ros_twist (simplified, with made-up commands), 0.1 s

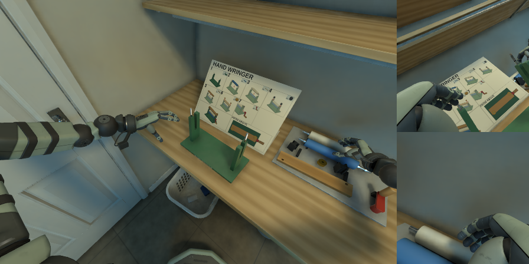R 563 -521 87, 54 32 -78, 77 -57 30, 48, tips 13 9 105, 18 69 105, 3 69 105, -10 70 102. L 522 151 175, 11 -66 -74, -56 57 -60, 81, tips 13 10 103, 18 -89 104, 3 -89 105, -11 -90 102. Base. Camera 133 6 604, 67 6 -74, 9 -100 0

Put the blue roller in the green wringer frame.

right_twist: {linear: {x: 0.002, y: -0.012, z: -0.010}, angular: {x: -0.05, y: 0.00, z: -0.02}}
right_gripper: {position: 0.048}
right_thumb: {thumb_x: 0.000, thumb_y: 0.000, thumb_z: 0.000}
right_index: {index_x: 0.000, index_y: 0.000, index_z: 0.000}
right_middle: {middle_x: 0.000, middle_y: 0.000, middle_z: 0.000}
right_ring: {ring_x: 0.000, ring_y: 0.000, ring_z: 0.000}
left_twist: {linear: {x: 0.000, y: 0.000, z: 0.000}, angular: {x: 0.00, y: 0.00, z: 0.00}}
left_gripper: {position: 0.081}
left_thumb: {thumb_x: 0.000, thumb_y: 0.000, thumb_z: 0.000}
left_index: {index_x: 0.000, index_y: 0.000, index_z: 0.000}
left_middle: {middle_x: 0.000, middle_y: 0.000, middle_z: 0.000}
left_ring: {ring_x: 0.000, ring_y: 0.000, ring_z: 0.000}
cmd_vel: {linear: {x: 0.000, y: 0.000}, angular: {z: 0.00}}
